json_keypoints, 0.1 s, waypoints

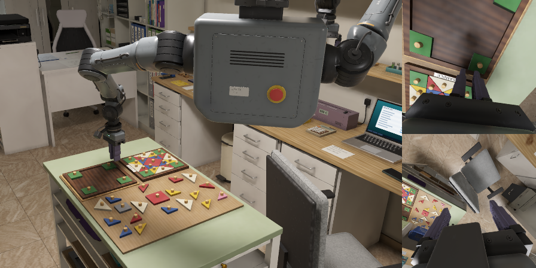R 496 -219 531, 0 0 -100, 0 -100 0, 94. L 405 586 69, 0 1 -100, 58 81 1, 18. Base. Camera -1138 -34 866, 91 15 -39, 17 -99 2
{"right": {"points": [495.7, -219.0, 650.9, 495.6, -162.0, 530.9, 495.6, -276.0, 530.9]}, "left": {"points": [404.8, 585.4, 188.8, 416.4, 601.9, 68.9, 394.0, 570.8, 68.6]}, "base": [0.0, 0.0, 0.000]}

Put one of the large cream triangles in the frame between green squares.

{"right": {"points": [495.7, -219.2, 649.9, 495.7, -162.2, 529.8, 495.6, -276.2, 529.9]}, "left": {"points": [402.8, 516.2, 189.1, 417.8, 537.2, 69.2, 388.0, 496.7, 68.9]}}
